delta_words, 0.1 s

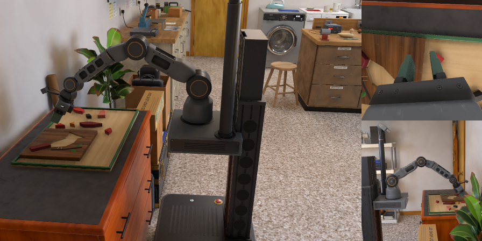R -570 675 1509, -51 86 -10, -17 1 99, 35. Base. Camera 755, 1 41 91, 100 -1 0

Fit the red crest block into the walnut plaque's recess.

R left 1 down 7 away 33 tipaway 1 cw 4 tipright 1 B500500500
